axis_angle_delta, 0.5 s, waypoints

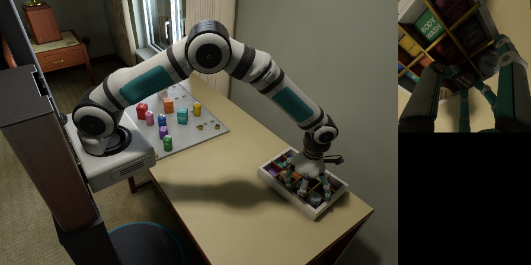R 575 -361 66, -1 0 -100, -100 -6 1, 38, tips 0 -28 147, 89 -29 145, 16 21 147, -16 21 147, -89 -29 145. Base. Camera -44 -661 799, 43 64 -64, 83 -55 0

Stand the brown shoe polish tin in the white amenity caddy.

position: -0.5 1.1 2.5; rotation: 0.03 0.04 1.00 2.5; gripper: 5.8; thumb: 0.0 -1.0 0.0; index: 1.4 -0.4 -0.9; middle: 0.5 0.8 0.0; ring: -0.6 0.8 -0.1; little: -1.7 -0.6 -1.0
base: 0.0 0.0 0.0
